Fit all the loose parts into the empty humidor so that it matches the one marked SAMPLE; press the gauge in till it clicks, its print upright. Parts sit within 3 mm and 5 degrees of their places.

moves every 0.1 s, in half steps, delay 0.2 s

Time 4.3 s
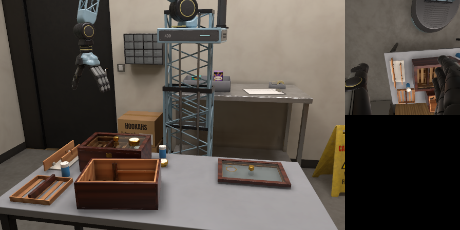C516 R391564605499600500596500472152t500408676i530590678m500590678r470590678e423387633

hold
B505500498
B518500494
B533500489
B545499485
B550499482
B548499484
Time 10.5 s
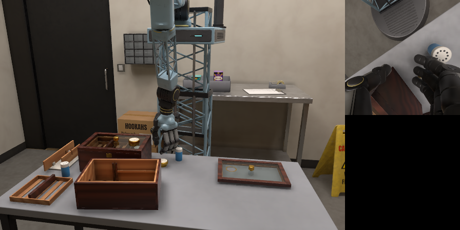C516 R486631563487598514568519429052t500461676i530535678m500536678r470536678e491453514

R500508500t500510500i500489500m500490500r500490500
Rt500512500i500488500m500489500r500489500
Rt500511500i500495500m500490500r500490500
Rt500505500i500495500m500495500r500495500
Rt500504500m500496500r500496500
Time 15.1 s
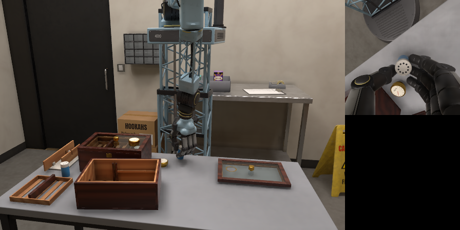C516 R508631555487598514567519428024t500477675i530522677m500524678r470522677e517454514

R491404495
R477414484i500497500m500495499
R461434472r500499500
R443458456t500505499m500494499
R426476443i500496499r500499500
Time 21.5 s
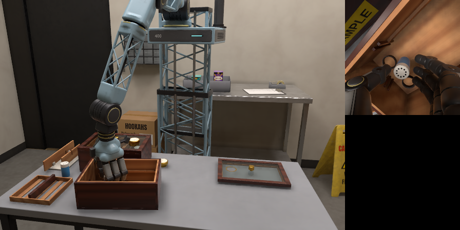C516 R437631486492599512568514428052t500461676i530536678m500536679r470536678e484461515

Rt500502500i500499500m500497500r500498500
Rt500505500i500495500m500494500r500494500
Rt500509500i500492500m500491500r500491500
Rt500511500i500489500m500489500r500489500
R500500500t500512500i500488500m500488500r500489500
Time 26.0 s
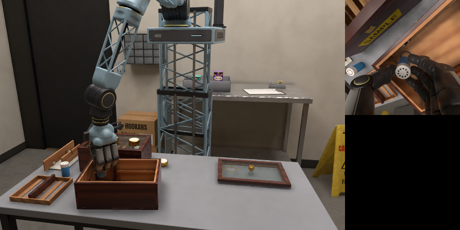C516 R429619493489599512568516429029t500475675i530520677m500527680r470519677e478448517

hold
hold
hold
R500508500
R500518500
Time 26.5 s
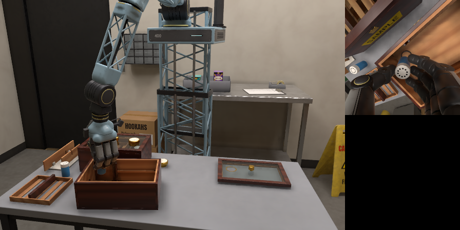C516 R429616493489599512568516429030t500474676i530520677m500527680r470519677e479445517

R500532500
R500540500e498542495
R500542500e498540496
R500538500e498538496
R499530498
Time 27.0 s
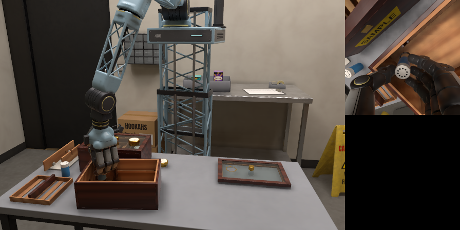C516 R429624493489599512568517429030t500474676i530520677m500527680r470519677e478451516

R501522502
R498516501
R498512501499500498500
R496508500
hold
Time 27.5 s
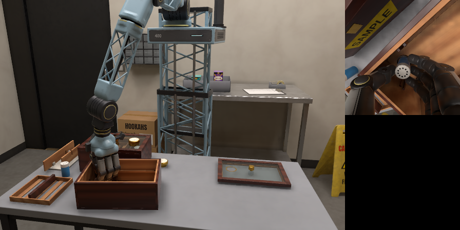C516 R430630493488598513568517429029t500474676i530520677m500527680r470519677e479458516

hold
R496502500t500504499m500491497
R497500499t500501500m500497499
Rt500499500m500501500
Ri500501500r500501500
Rt500499500i500502500m500501500r500502500
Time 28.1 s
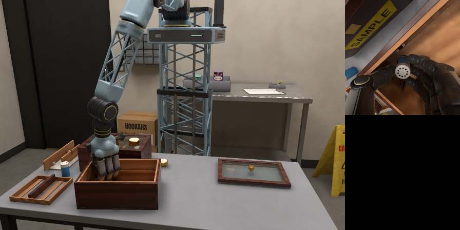C516 R430630493488598513568518428030t500474676i530520677m500527680r470519677e480459515

Rt500498500
Rt500496500i500504500m500503500r500504500
Rt500491500i500508500m500506499r500509500
Rt500489500i500509501m500504499r500510501
Rt500488500m500501499
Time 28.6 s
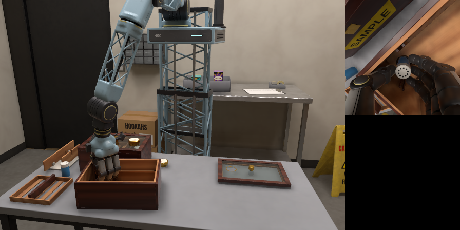C516 R430630493488599512568517428033t500473676i530522677m500529680r470521677e479459516

Rt500490500m500499499
Rt500492500r500502500
Rt500493500i500501500
hold
R493488503t500495501
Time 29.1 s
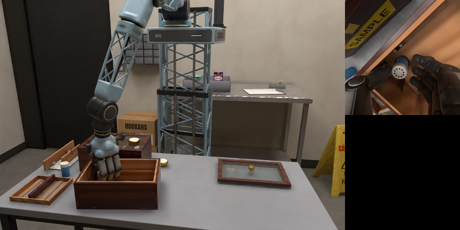C516 R430630493489599512568517429044t500465675i530531678m500532678r470530678e479459515

R495474502
R495456502t500497501
R496438502t500499501
R489430505500498500500t500503500
R479432512500494500500t500502500i500503500m500503500r500504500
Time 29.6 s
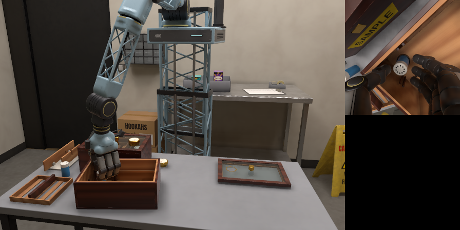C516 R429627493489599512568517429048t500461676i530531678m500532678r470531678e478454516

R462448522502492499500t500501499i500505500m500505500r500505500
R444468532502488499500r500505500e464470516
R428488541503484501500i500503500
R419500545501482502500
R415506549501482502500
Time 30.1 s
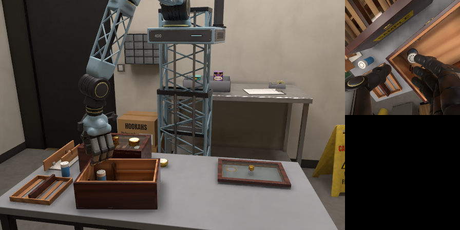C516 R421610497488599511573517433051t500462676i530535678m500536678r470535678e473439520

R413508550501482502500
R415508549501482502500
R416510547499482503500
R425514543498484501500
R435518536500486500500
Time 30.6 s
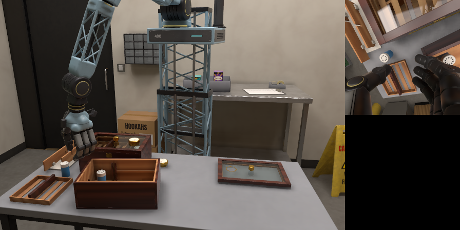C516 R398612510485598510583518447052t500462675i530536678m500537678r470537678e454440527

R453522528501490502500
R472522517e481524506
R486516508498498501500e488518503
hold
hold
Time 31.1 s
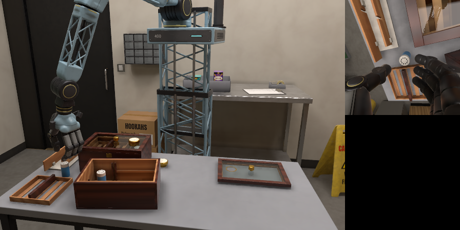C516 R383617518483598509588519456052t500462675i530536678m500537678r470537678e440444533

hold
R502502499
R500512500
R501526502
R501542502
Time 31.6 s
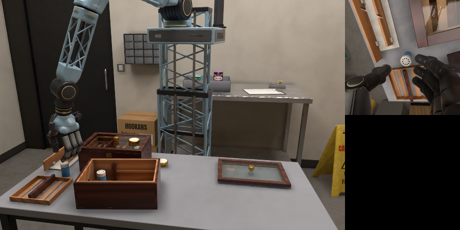C516 R382618519483598508588519456052t500462675i530536678m500537678r470537678e439445533

R500552500
R500552500
R502542499t500501500i500498500m500498500r500498500
R503528501t500505500i500495500m500494500r500495500
R500516500t500508500i500492500m500491500r500491500
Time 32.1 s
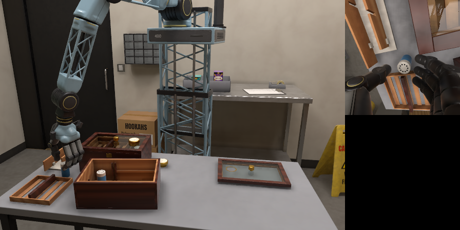C516 R382629519483598508588519456052t500462675i530536678m500537678r470537678e438455533

Rt500511500i500490500m500489500r500489500
Rt500511500i500489500m500489500r500489500
Rt500510500i500494500m500494500r500495500
Rt500499500i500495500m500499499r500495500
Rt500501500i500500499m500496499r500499500
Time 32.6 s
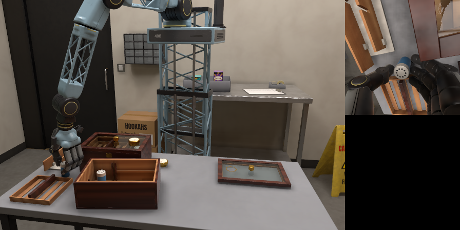C516 R382633519483598508588519456033t500471676i530526678m500526679r470526678e437459533

Rt500503498i500499499m500494498r500498499
Rt500508498i500498499m500493498r500498499
R504490498t500509497r500498499
R506480495500496500500t500508498
R515466485500486500500m500492498
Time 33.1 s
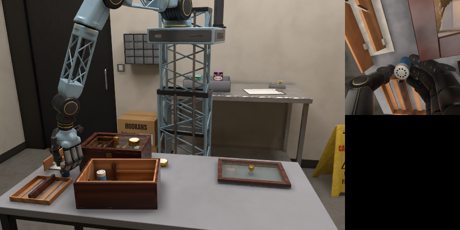C516 R382633519483598508588519456031t500472676i530522677m500526679r470521677e437459533

R525456473500478500500t500505499i500499500m500491498r500499500
R539446460500468500500m500490498
R550444451502458499500
R557442442502450499500
R558442439500448500500
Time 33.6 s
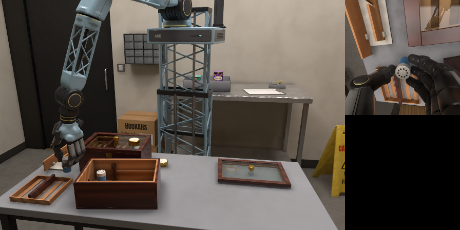C516 R387625514482598505593519467030t500474675i530520677m500528679r470520677e441449531

R558444439500448500500
R560444438500448500500
R560444438500450500500
R560442438500448500500
R559444441500448500500
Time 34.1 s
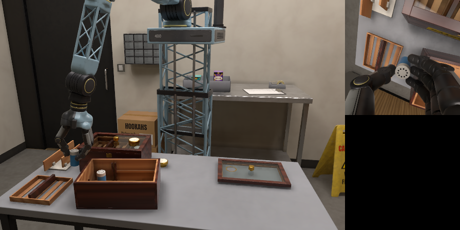C516 R404608497481598496596520518030t500474675i530520677m500527679r470520677e450433530

R556450440499450498500e517458508
R552470446501458497500e512480501
R547496453500466500500e505500498
R534532463500478500500e503530488
R526560471499486498500e504558479
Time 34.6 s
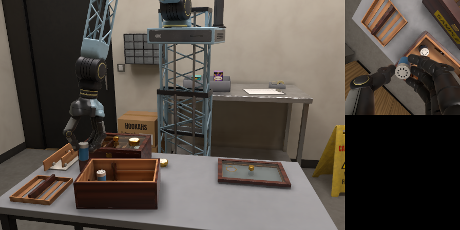C516 R420595481485598488578519559030t500474675i530520677m500527679r470520677e457422531

R520576480e505568476
R515578485e507570477
R510562489e507560481
R508542494e506540489
R504520498e502520495
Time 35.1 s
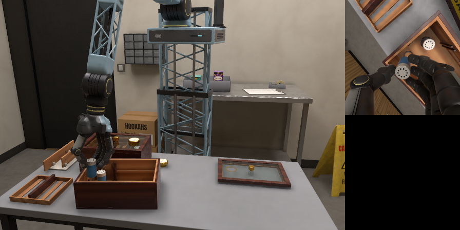C516 R426608474487598487571519568030t500474675i530520677m500527679r470520677e458437525

Re501508497
hold
hold
R501508502
R503518503
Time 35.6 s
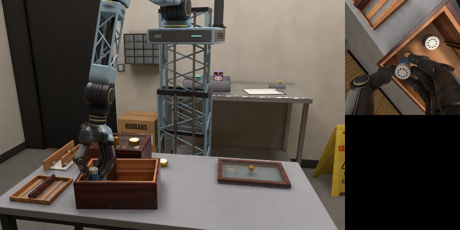C516 R428616472487598486571519568030t500474675i530520677m500527679r470520677e459442524

R503530503501500502500
R503538503
R504542500
R503538501
R501530502
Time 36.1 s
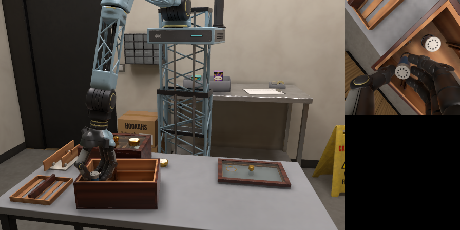C516 R428622473486598487571519568030t500474675i530520677m500527679r470520677e460448522

R500522500
R500514500
R501510502
hold
hold
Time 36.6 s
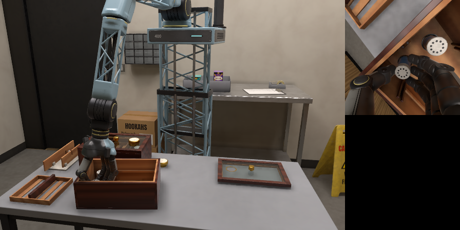C516 R429630473486598487571520568030t500474675i530520677m500527679r470520677e460455521

hold
Rt500503499m500495498
R503498501t500500501m500499500
Rt500499500i500501500m500501500r500501500
Rt500499500
Rt500499500i500502500m500501500r500502500
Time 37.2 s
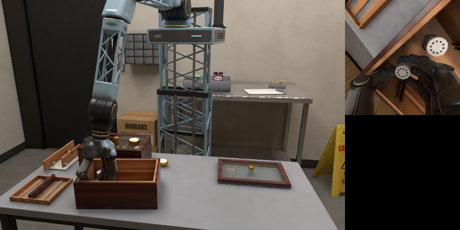C516 R429630473486598486571520568031t500474676i530520677m500528679r470520677e460455521

Rt500498500i500502500m500501500r500502500
Rt500494499i500506500m500505499r500506500
Rt500491500i500509501m500504499r500509501
Rt500491500i500508501m500503499r500509501
Rt500492501i500506501m500500499
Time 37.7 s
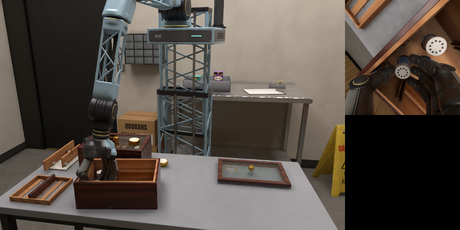C516 R429630473486598486571520568035t500471676i530523677m500530679r470522677e461455521

Rt500493500
hold
Rt500494500
R498488495
R498472495t500495501
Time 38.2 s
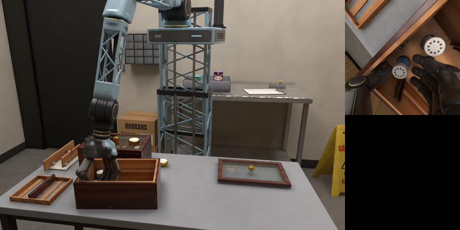C516 R429630474486598486571520568043t500465675i530531678m500532678r470531678e461455521

R495454498502500499500
R494440505502502499500t500495501
R489436520503506497500t500503500i500496500m500497500r500496500
R481440535503512497500t500508500i500493500m500493500r500493500
R465456553505518496500t500512500i500490500m500490500r500490500
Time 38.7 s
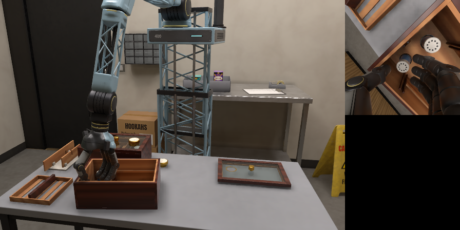C516 R428621474486598487571520567048t500460676i530531678m500532678r470531678e460447522

R455474571506524493500t500512500i500495500m500495500r500495500
R449486582507528490500t500512500i500495500m500495500r500495500
R445490588506530489500t500506500m500496500
R443492589506530489500t500505500
R445494588506530489500t500503499i500498500m500499500r500498500
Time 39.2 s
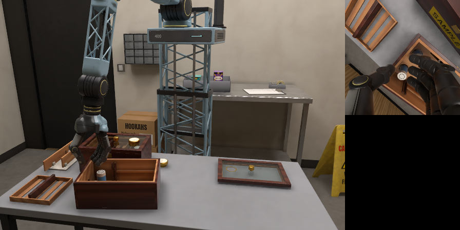C516 R419611489489599493583513554028t500472676i530523678m500523678r470522678e449435530

R445492588504530489500t500502500i500499500m500499500r500499500
R446492590504530489500e425488562
R445492588503530488500e427490566
R446494590503530488500e423494574
R444494591501530488500e423494583
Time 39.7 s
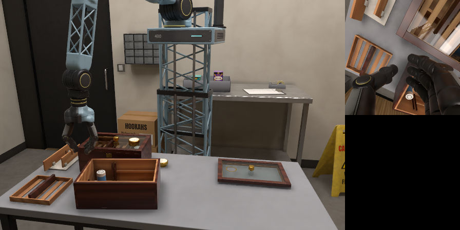C516 R404609513497600499596503528020t500477676i530520678m500520678r470520678e428430545

R444492591501530488500
R445492588500530489500
R446496585500528489500
R451508581500524489500
R454522573499522492500
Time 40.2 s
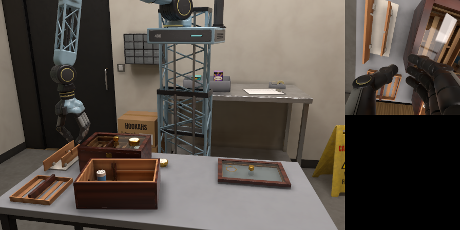C516 R391607535506600500600494503019t500478676i530520678m500520678r470520678e409429567

R463540560499516494500
R474552545498508496500
R483552530499504498500
R489542520
R496526511
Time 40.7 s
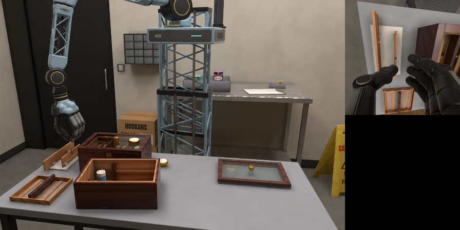C516 R379613555514599497598486484019t500478676i530520678m500520678r470520678e395437585

R499510503
hold
hold
R500502500
R500510500
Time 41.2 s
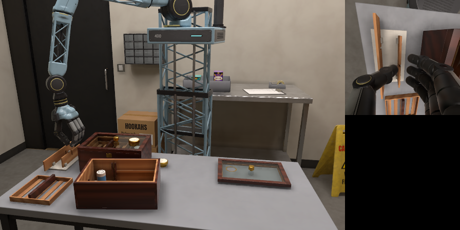C516 R377621558514599497597485483019t500478676i530520678m500520678r470520678e393443587

R500522500
R500536500501500502500
R500544500
R500542500
R498532501t500502500i500498500m500499500r500498500
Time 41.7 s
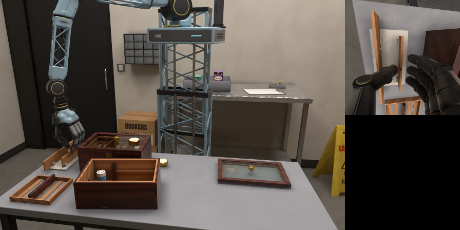C516 R377627558514599497598486483019t500478676i530520678m500520678r470520678e392447586

R501522502t500505500i500495500m500496500r500495500e501520493
R500514500t500505500
Rt500505500i500495500m500495500r500495500
Rt500505500i500495500m500495500r500495500
Rt500505500i500495500m500495500r500495500
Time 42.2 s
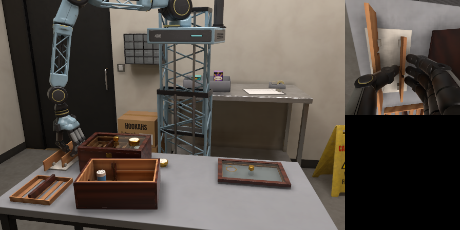C516 R376634558514599497598486483012t500481676i530516678m500517678r470516678e392455585

Rt500505500i500495500m500495500r500495500
Rt500501500i500495500m500495500r500499500
Rt500501500i500499500m500499500r500499500
Rt500510496i500495498m500496498r500495498
Rt500520491i500491496m500492496r500490496
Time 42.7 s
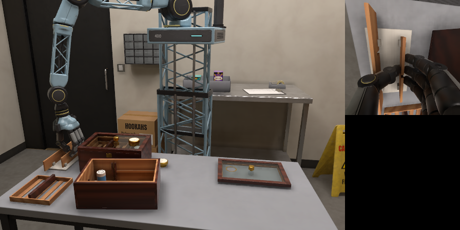C516 R376634558513599497598486483003t500485677i530511679m500511678r470512679e392455585

Rt500526487i500487494m500488495r500486494
Rm500488495
R500498500t500524487i500486494m500487495r500486494
R500488500
R502474499
R502452499
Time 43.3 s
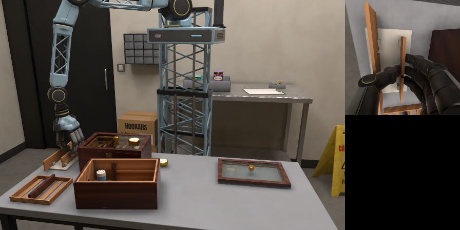C516 R376634558513599497598486483000t500487676i530510678m500511678r470511678e392455585

R500432500
R500414500
R505406496
R516414482502498499500
R526432466502496499500e532434475
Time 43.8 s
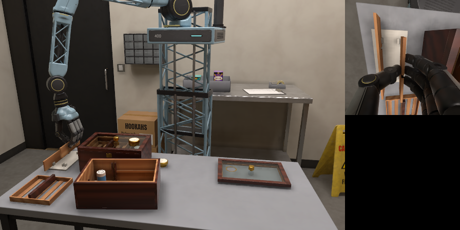C516 R376619558513599497598487483000t500487676i530510678m500510678r470511678e394441586

R542454446e536458458
R555472432499496498500e539474445
R564486423499494498500e541486435
R566490418500494500500e543492435
R569492414502494499500
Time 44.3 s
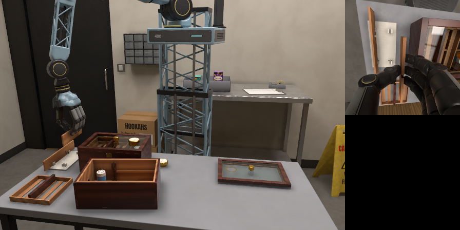C516 R385603547513599497598486485000t500487676i530510678m500510678r470511678e402425579

R570492416500494500500
R568492417500494500500
R568492417500494500500
R570492416500496500500
R570492416500496500500e561498440
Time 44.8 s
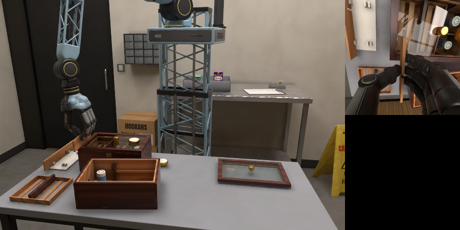C516 R404601525514599498599486491000t500487676i530510678m500510678r470511678e415424561

R568492417500494500500e563500441
R568492417498494501500
R565500420498496501500
R561508426500496500500
R550522436500496500500
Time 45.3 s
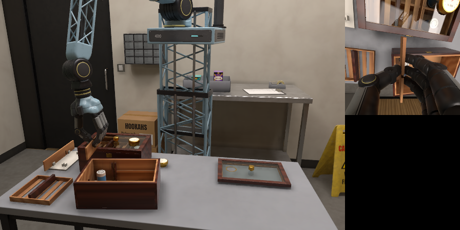C516 R423598502513599499599487496000t500487676i530510678m500510678r470511678e431424545

R541532449
R526536471
R514530483
R506520493
hold
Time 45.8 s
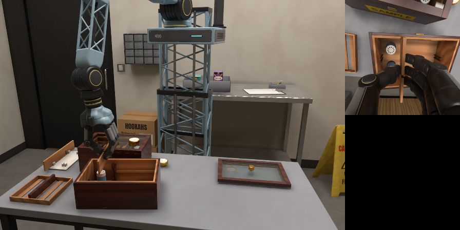C516 R436605487513599499599487498000t500487676i530510678m500510678r470511678e442432535

hold
hold
R506500499494500501500
R513502499490500502500
R512502501491500504500
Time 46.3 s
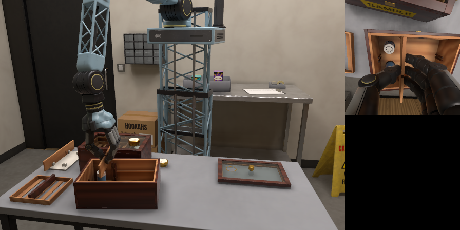C516 R436607486513599499599487498000t500487676i530510678m500510678r470511678e442434534

R507502501495500502500
R504506500
R500510500
R499510503
R501506506
